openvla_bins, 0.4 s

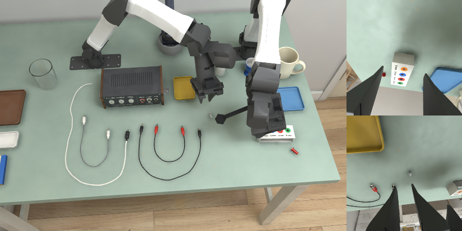R 107 -55 1121, 14 85 52, 97 -22 10, 27. L 268 33 1062, 42 48 77, 2 -85 52, 74. Camera 998, -1 -52 -86

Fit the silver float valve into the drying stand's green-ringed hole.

145 133 137 128 129 128 92 129 129 127 128 127 126 253
